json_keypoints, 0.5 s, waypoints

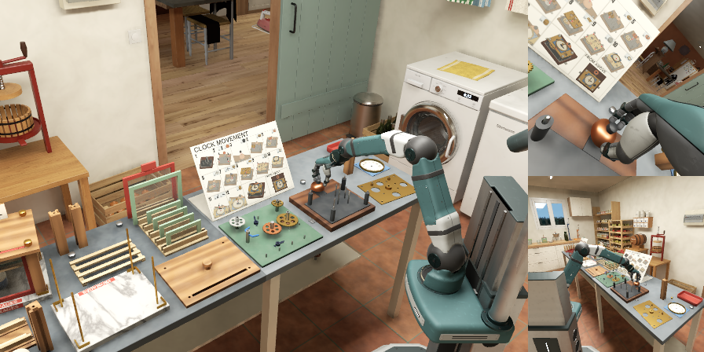R 386 -533 89, 0 -1 -100, 50 -86 1, 37, tips 16 25 124, 26 77 127, 5 77 127. Base. Camera 707 1194 1186, -4 -85 -53, -100 3 3
{"arm": {"points": [386.1, -532.1, 208.5, 371.8, -508.4, 88.3, 400.6, -558.0, 88.8], "thumb": [15.7, 24.5, 124.3], "index": [25.9, 76.9, 126.7], "middle": [4.8, 76.8, 126.8]}, "base": [0.0, 0.0, 0.000]}

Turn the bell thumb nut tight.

{"arm": {"points": [403.4, -571.7, 205.4, 390.8, -550.3, 85.4, 415.6, -593.0, 85.3], "thumb": [16.0, 24.5, 123.6], "index": [20.6, 68.7, 124.9], "middle": [3.8, 69.4, 125.1]}, "base": [-0.7, 0.0, -0.005]}
